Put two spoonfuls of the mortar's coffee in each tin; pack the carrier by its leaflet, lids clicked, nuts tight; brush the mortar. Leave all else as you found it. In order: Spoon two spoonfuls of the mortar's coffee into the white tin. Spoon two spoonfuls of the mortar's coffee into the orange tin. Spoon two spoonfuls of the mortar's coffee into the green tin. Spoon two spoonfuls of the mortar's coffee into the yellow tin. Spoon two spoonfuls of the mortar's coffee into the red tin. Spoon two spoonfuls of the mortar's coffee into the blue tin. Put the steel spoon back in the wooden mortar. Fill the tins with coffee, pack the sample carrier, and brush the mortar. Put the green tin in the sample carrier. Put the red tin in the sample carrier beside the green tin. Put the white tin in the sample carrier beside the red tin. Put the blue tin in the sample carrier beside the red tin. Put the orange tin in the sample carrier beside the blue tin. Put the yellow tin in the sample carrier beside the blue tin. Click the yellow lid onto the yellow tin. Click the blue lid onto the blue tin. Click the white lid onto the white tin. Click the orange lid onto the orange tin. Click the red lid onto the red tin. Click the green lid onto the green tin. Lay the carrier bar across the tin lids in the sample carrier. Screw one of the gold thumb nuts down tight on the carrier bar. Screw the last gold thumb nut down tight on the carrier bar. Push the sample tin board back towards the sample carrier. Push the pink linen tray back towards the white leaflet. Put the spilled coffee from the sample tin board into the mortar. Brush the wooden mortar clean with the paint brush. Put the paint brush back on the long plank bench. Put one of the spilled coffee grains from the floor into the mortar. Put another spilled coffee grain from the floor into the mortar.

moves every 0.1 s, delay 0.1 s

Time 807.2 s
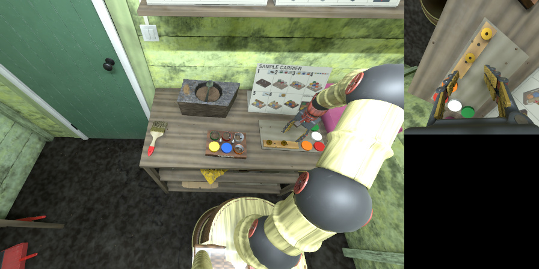C560 R637710368499600500439499580068e596568306 E502560

R563505510501486499500
R561506509501486498500
R558505509501487498500
R547503507501490498500
R532502505500493499500
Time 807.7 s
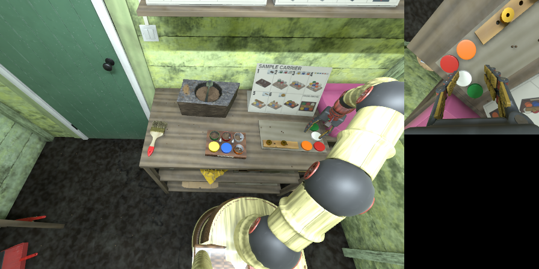C560 R670713372499600500421499562068e613583310 E502560

R517500502500496499500
hold
R500498500
hold
hold
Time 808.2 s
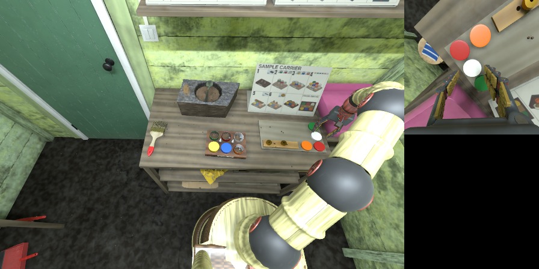C560 R676714373499600500418500558068e615586310 E502560

R499499499
hold
R497498499
R497498499
hold
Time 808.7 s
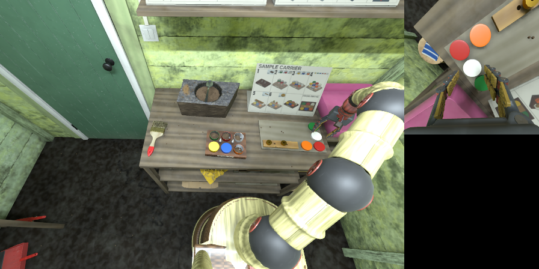C560 R676714374499600500418500558068e615586310 E502560

hold
R499504499
R499511498
R498516498
R498516499
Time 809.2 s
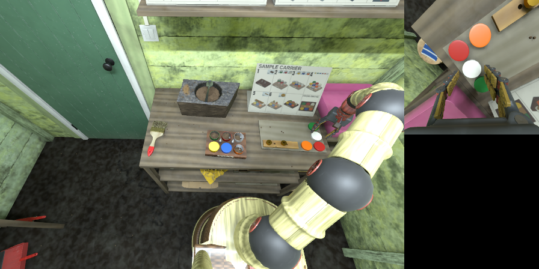C560 R676718373499600500418500558068e616589311 E502560

R498514499
R499510499
R499505498
hold
hold
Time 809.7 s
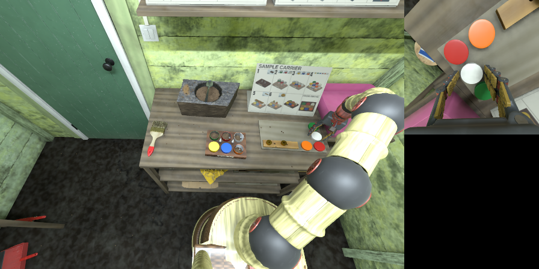C560 R675725373499600500418500558068e617592312 E502560

hold
hold
hold
R499497500
hold
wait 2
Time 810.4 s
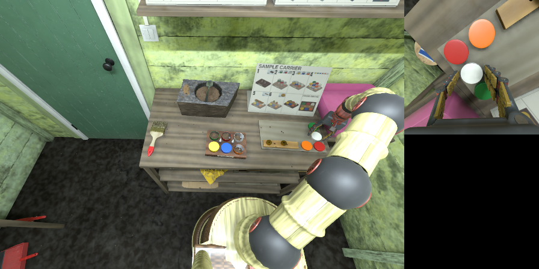C560 R675724373499600500418500558068e617592312 E502560

R500498499500500499477
hold
hold
hold
hold
hold
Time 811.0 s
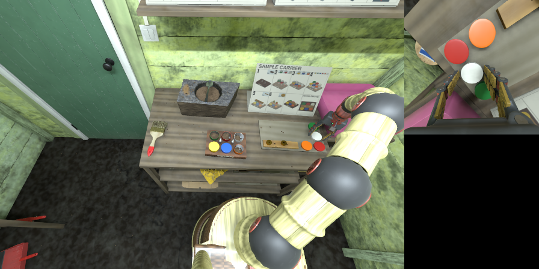C560 R676724373500600500418500558060e617592312 E502560

hold
hold
hold
hold
R499494499
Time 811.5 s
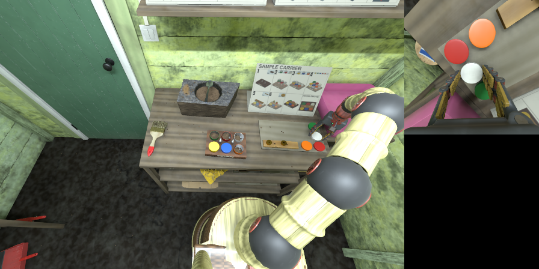C560 R676724373500600500418500558059e617592312 E502560

R499486499
R494478499
R486474498500501500500
R472476499500504500500
R454485499500506501500
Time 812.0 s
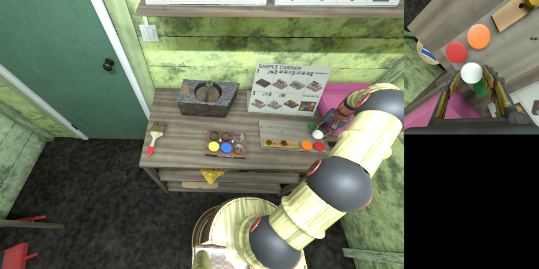C560 R672716373501600500419500559059e611582310 E502560

R441492498500507501500
R438493498500508500500
R439492498500508501500
R439493497499508501500
R439493498499508501500
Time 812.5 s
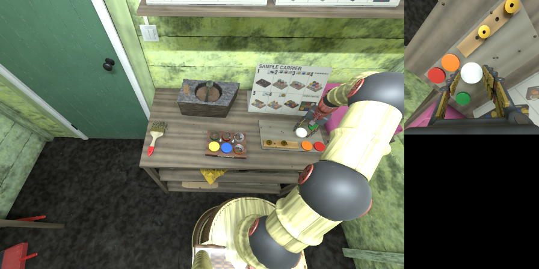C560 R641711373501600501429500570059e594569309 E502560

R439493498500508501500
R439493498500508501500
R439494498500508501500
R439493499500508502500
R439493499500508502500
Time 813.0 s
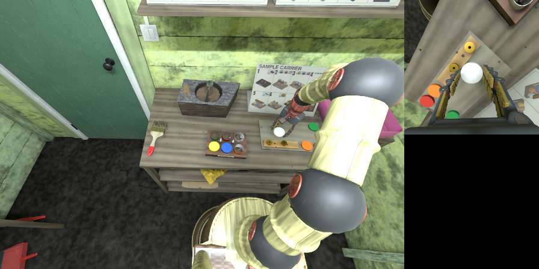C560 R608709373501600500440501580059e577561307 E502560

R438493498500508501500
R438493498500508501500
R441493499500508501500
R445494499500507501500
R455495498500506501500
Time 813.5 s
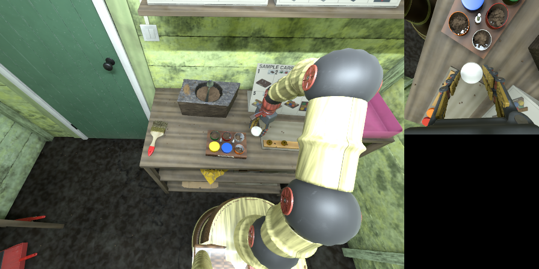C560 R576705373501600500453500588059e561556304 E502560

R470495499500504502500
R485497499500502502500
R495499500
R500499500
hold
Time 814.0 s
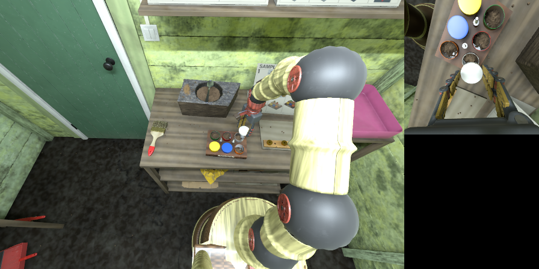C560 R564705373500600500458500591059e558556304 E502560

hold
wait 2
R502499499
hold
hold
R501498499
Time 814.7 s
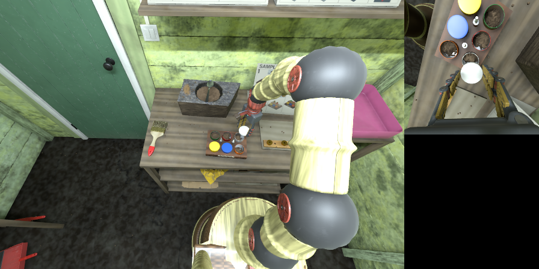C560 R564705373500600500458500591059e558556304 E502560

hold
R501498498499500501500
R499499497497500506500
R497500496494500511500
R496502496493500514500
R496504497494501514500
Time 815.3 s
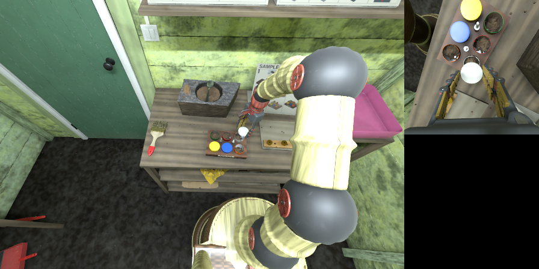C560 R563705372487599493458501591059e562558307 E502560

R497510497495501512500
R498516497496500509500
R499516498
R500512499
R500507498501500500500
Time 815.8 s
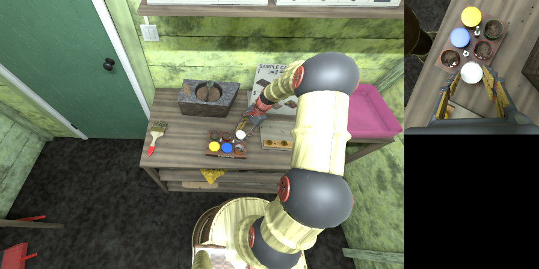C560 R562713371474596487458501591059e566565313 E502560

R499504498
R498502499
R496500499
R497499497
R498499495501500498500
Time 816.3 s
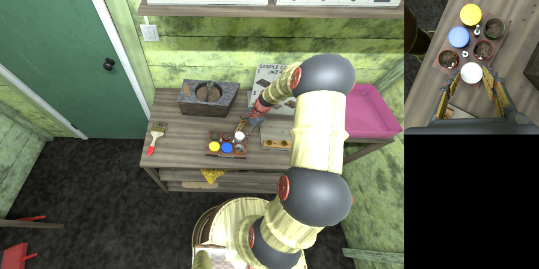C560 R561715370474596488458500591059e566566314 E502560

R498499497503500495500
R497500499504500492500
R498501499504500491500
R500501499503500492500
R501499498502500496500
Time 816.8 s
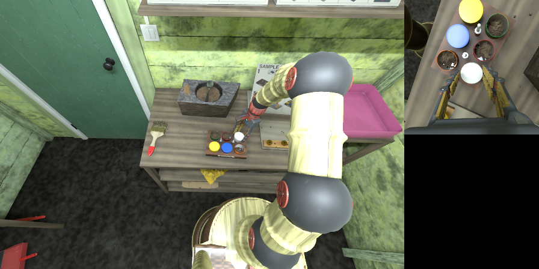C560 R560716370486599493458500591059e561563312 E502560

R501499499
R501499499
hold
hold
R500501499
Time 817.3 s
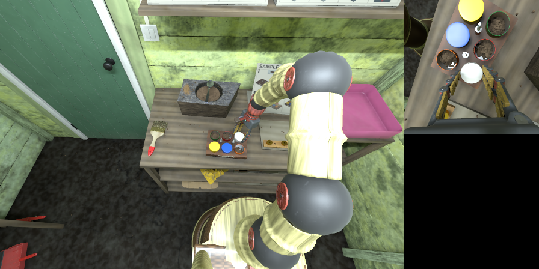C560 R560716370487599494458500591059e561563311 E502560

R501505499
R501508499
R502510500
R502509500
R502509500
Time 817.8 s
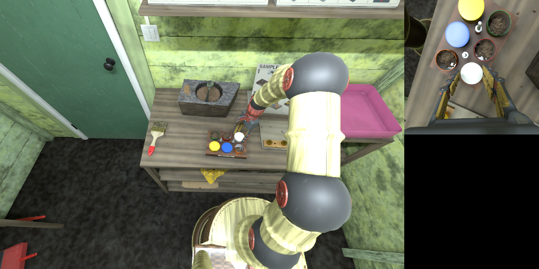C560 R560717371487599494458500591059e561564314 E502560

hold
hold
R501504499
R501500499
R501499499
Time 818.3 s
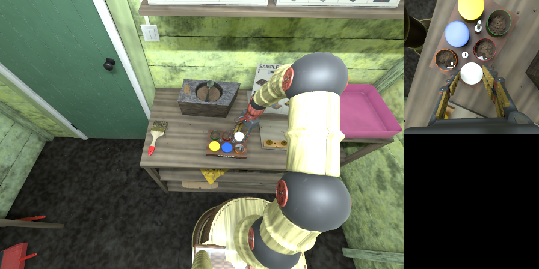C560 R560717371487599494458500591059e561564314 E502560

hold
hold
R501499498500500500510
R501499498500500500509
hold
hold
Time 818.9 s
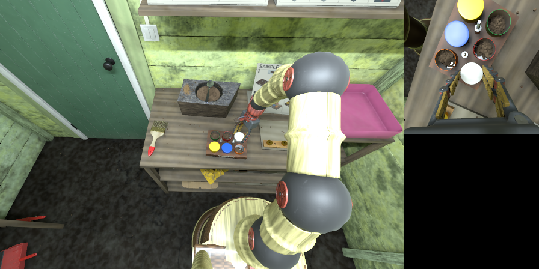C560 R560717370487599494458500591060e561564312 E502560

hold
hold
R501495500
R501488500
R502481499
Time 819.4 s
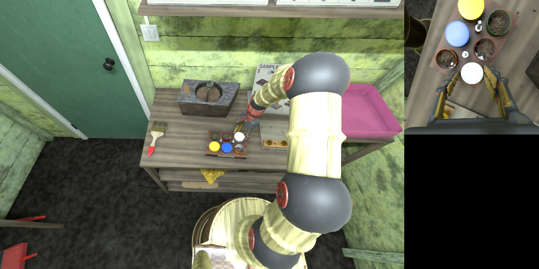C560 R560716370487599494458500591068e561563311 E502560

R506478498500502500500
R521483496500507499500
R543493493500514498500
R558500492499519498500
R562502493499521497500
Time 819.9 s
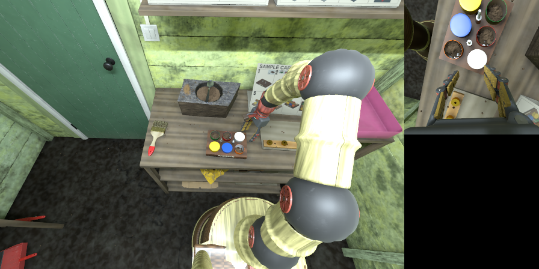C560 R577710368488599496476501597068e568559307 E502560

R562502493499521497500
R561502491500520497500
R561502491500520496500
R561501492499521496500
R561501493499521496500
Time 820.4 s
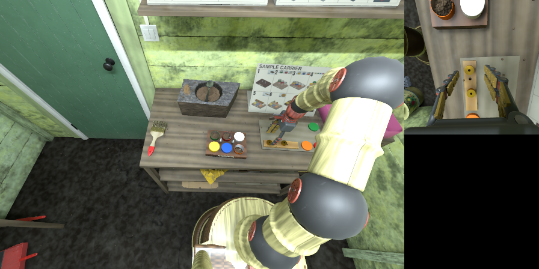C560 R609711364492600499515502599068e584562304 E502560

R561502492500521496500
R561502492500520496500
R561501492499520496500
R558501492499520496500
R555501493500519496500
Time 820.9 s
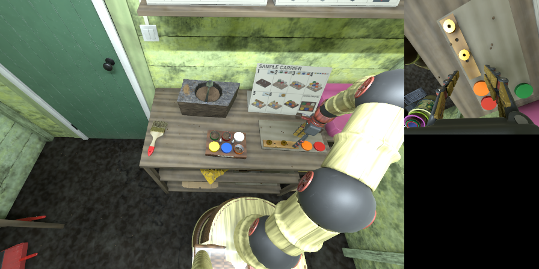C560 R642713359496600500552502586068e599567303 E502560

R545500494500515496500
R530499496500510497500
R515499497500506498500
hold
R500498500
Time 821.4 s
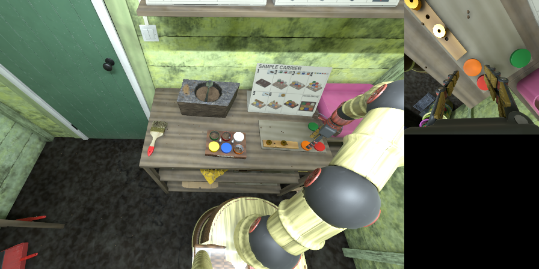C560 R657714357499600500566500575068e605571302 E502560

hold
hold
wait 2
R498498499
R497498499
hold
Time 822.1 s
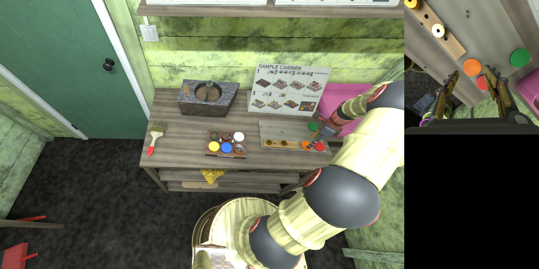C560 R657714358500600500566500575068e605571302 E502560

hold
hold
R499505500
R499511501
R499516501
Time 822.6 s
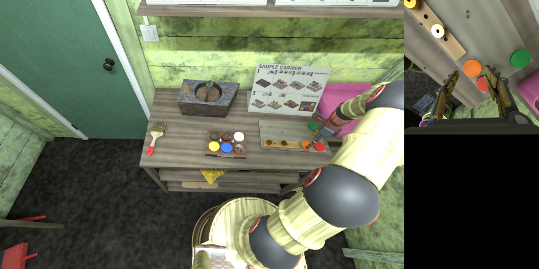C560 R657716358500600500566500575068e605571303 E502560

R499517500
R499515499
R499511499
R499505499
hold
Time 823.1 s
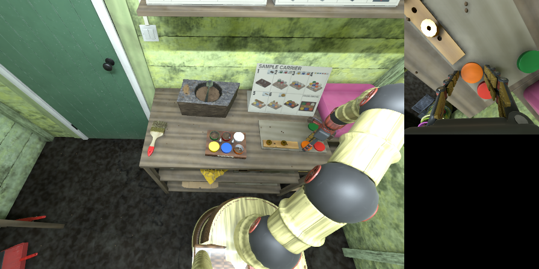C560 R656724358500600500566500575068e608577305 E502560

hold
R499498500500500500477
hold
hold
hold
hold
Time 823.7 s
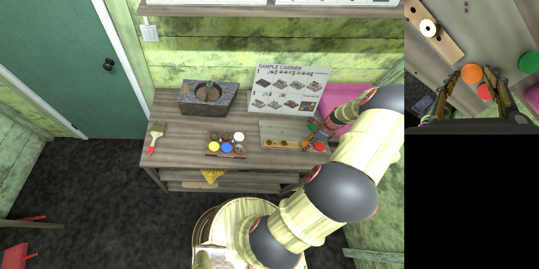C560 R656724358500600500566500575064e608578306 E502560

hold
hold
hold
R499496499
R499490499
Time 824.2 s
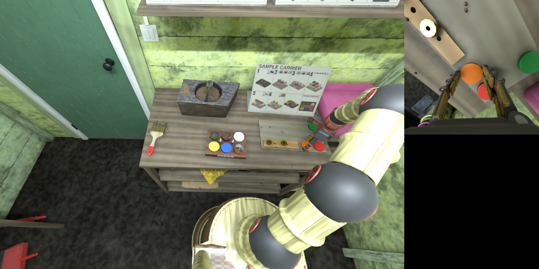C560 R656724358500600500566500575059e608577306 E502560

R498483499
R493476498500501500500
R483474497
R464480494500502500500
R448488492500503500500
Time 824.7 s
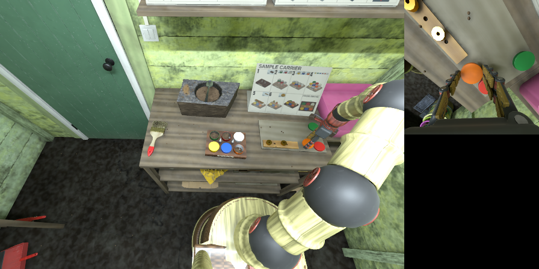C560 R651715358500600500567500574059e600568302 E502560

R440492491499504500500
R440493491499504501500
R441493491500504501500
R441493491500504501500
R440492491500503501500
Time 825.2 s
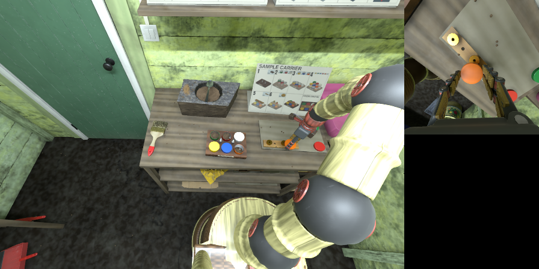C560 R623711354501600500572499570059e587560299 E502560

R440493491500503501500
R440493492500504501500
R440493492500504502500
R441493491499504502500
R442493491499504502500
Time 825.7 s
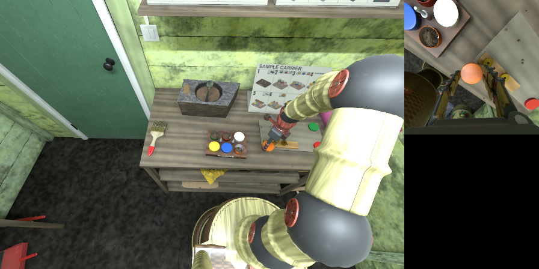C560 R588708350501600500577499564059e567551293 E502560

R445493492500503501500
R450493493500503501500
R463495495
R478497497500501502500
R491498498500501502500
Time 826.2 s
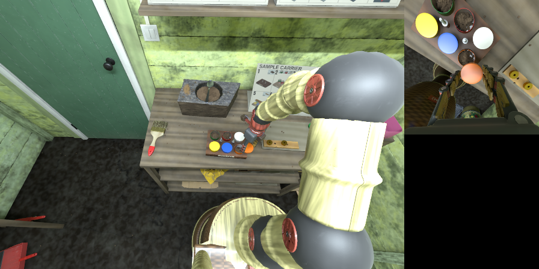C560 R563705347502600500580499560059e556548290 E502560

hold
hold
hold
hold
hold
R501499500
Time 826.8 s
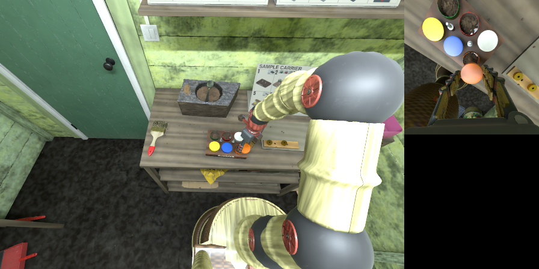C560 R561705347500600500580500560059e556548289 E502560

R502499500
hold
hold
hold
R496500503504500503500
R491503507508500506500
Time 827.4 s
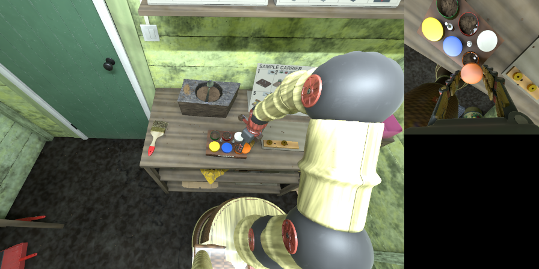C560 R561705347500600500580500560059e556548289 E502560

R493510507509500507500
R497517504508500506500
R499517501505500503500
R501513500
R501508499
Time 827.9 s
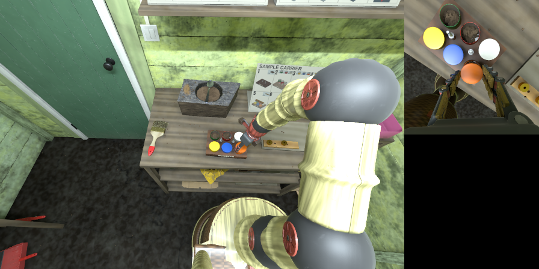C560 R558712350491599512580500560059e558552292 E502560

R500505499
R499502502
R499500503
R498499502499500500500
R497499500498500499500
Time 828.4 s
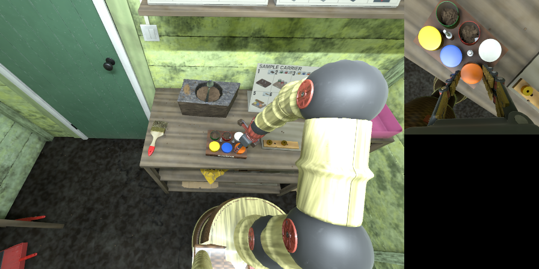C560 R558715351491599512580500560059e558554294 E502560

R498500500496500497500
R499501501494500495500
R500502501493500495500
R500501500493500495500
hold
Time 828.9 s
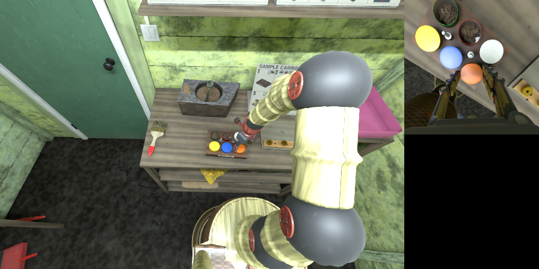C560 R557716352498600502580500560059e555555301 E502560

hold
hold
R501499499
hold
hold
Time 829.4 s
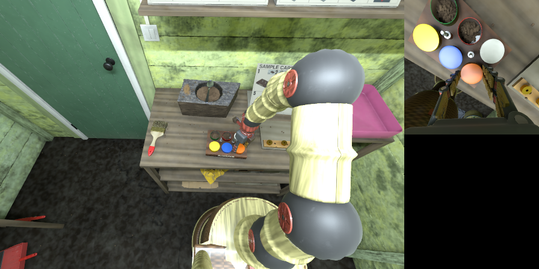C560 R557716352500600500580500560059e555555301 E502560

R501502499
R501506498
R502507498
R502509498
R502510498
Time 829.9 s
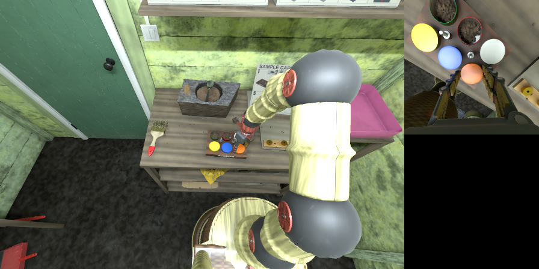C560 R557717352500600500580500560059e555556302 E502560

hold
hold
hold
R501503498500500499500
R501500498
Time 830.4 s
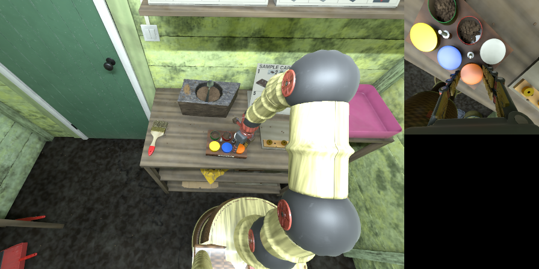C560 R557718353500600500580500560059e555556304 E502560

hold
R502499498
hold
hold
R500500498500500500510
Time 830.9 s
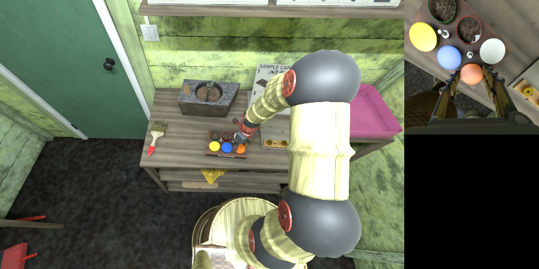C560 R557718352500600500580500560059e555556302 E502560

R500500498500500500509
hold
hold
hold
hold
R501497499
